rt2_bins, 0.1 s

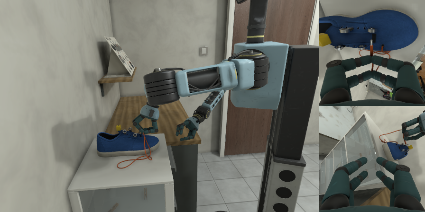R 356 -16 9, 36 88 -31, 63 2 78, 19, tips 19 -18 131, 19 18 131, -19 18 131, -19 -18 131. L 481 188 102, 26 36 -89, -82 -41 -41, 0, tips 19 5 109, 19 -7 109, -19 -6 110, -19 6 110. Base. Camera 112 880 500, 36 -88 -33, -93 -36 -5

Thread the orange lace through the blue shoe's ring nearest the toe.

0 128 128 128 128 128 128 212 128 128 128 128 128 128 128 128 128 128 128 128 129 128 124 128 129 128 255 128 128 128 128 128 128 128 128 128 128 128 128 128 128 128
